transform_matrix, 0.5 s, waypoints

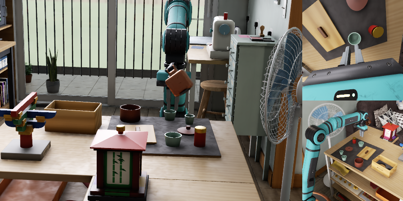R 813 151 147, -1 -1 -100, -10 99 -1, 14. Camera 2402 487 613, -93 -24 -27, -26 97 3
matrix: -0.995 -0.101 -0.006 0.813 -0.101 0.995 -0.006 0.151 0.007 -0.005 -1.000 0.147; gripper: 0.014

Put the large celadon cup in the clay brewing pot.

matrix: -0.996 -0.093 -0.002 0.817 -0.093 0.996 0.000 0.159 0.002 0.000 -1.000 0.088
